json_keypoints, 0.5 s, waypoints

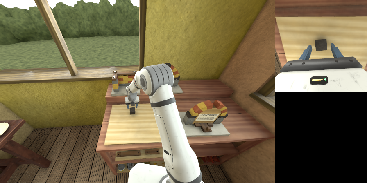R 577 285 101, 16 5 -99, 27 -96 0, 66. Base. Head 8 39. Camera 9 162 753, 77 10 -64, 13 -99 0
{"arm": {"points": [558.0, 279.7, 219.5, 565.4, 326.6, 101.3, 588.2, 244.1, 101.0]}, "base": [0.0, 0.0, 0.000], "head": [0.134, 0.687]}

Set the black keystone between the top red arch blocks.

{"arm": {"points": [555.7, 281.1, 166.3, 563.4, 327.9, 48.1, 587.0, 245.6, 48.1]}, "base": [0.2, 0.0, 0.000]}
